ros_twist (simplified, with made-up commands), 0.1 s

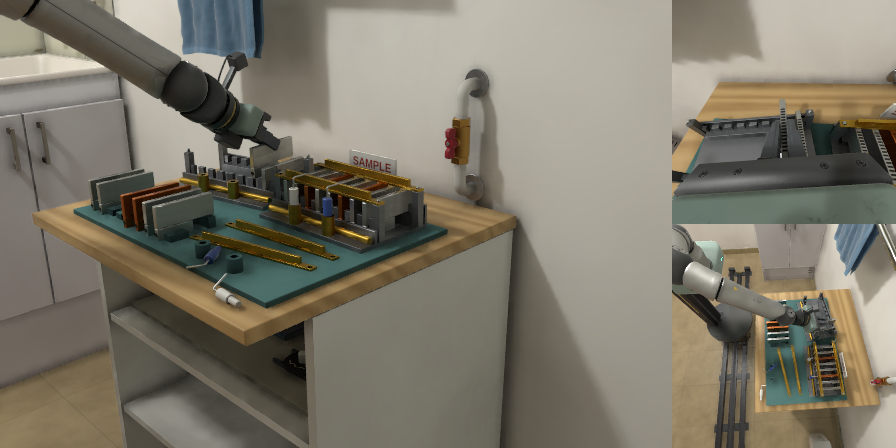R 687 -340 106, 82 15 -56, 18 -98 0, 9. Base. Camera -59 -1367 400, 62 71 -34, 75 -66 -2

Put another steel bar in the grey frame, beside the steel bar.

twist: {linear: {x: -0.002, y: -0.003, z: -0.073}, angular: {x: 0.00, y: 0.00, z: 0.00}}
gripper: {position: 0.000}
cmd_vel: {linear: {x: 0.000, y: 0.000}, angular: {z: 0.00}}
